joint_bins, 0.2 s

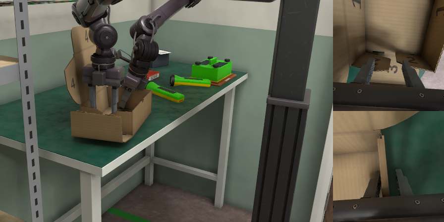R joints 52 16 -99 83 -50 -55 132, 431 -9 26, 39 -4 -92, 14 -98 11, 28. L joints 51 50 -82 101 -71 -28 53, 388 209 80, 0 -1 -100, -99 -15 0, 53. Torso joints 856. Base. Camera -150 1157 458, 32 -89 -33, -93 -36 4

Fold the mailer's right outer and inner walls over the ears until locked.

130 128 113 127 152 126 120 61 128 128 128 127 128 128 127 128 128 128 128 128
